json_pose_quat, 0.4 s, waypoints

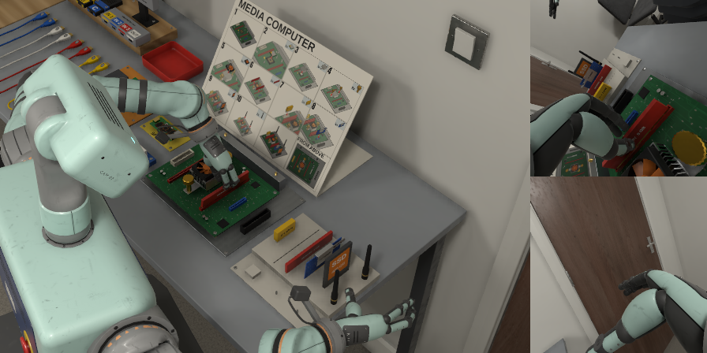R 439 -177 257, 72 60 -34, 67 -74 11, 81, tips 13 -10 103, 18 89 104, 3 90 105. L 413 345 63, 15 5 -99, -24 97 1, 13, tips 13 -27 105, 18 -52 105, 3 -52 105. Base. Camera -85 -733 1306, 34 61 -72, 88 -48 1
{"right": {"position": [0.439, -0.177, 0.257], "rotation": [0.162, -0.752, -0.326, -0.549], "gripper": 0.081, "thumb": [0.013, -0.010, 0.103], "index": [0.018, 0.089, 0.104], "middle": [0.003, 0.090, 0.105]}, "left": {"position": [0.413, 0.345, 0.063], "rotation": [0.076, -0.121, 0.990, 0.016], "gripper": 0.013, "thumb": [0.013, -0.027, 0.105], "index": [0.018, -0.052, 0.105], "middle": [0.003, -0.052, 0.105]}, "base": [0.000, 0.000, 0.000]}

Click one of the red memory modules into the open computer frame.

{"right": {"position": [0.440, -0.177, 0.257]}, "left": {"position": [0.416, 0.345, 0.069], "rotation": [0.000, -0.121, 0.993, 0.001], "gripper": 0.005, "thumb": [0.013, -0.032, 0.105], "index": [0.018, -0.047, 0.105], "middle": [0.003, -0.048, 0.105]}}
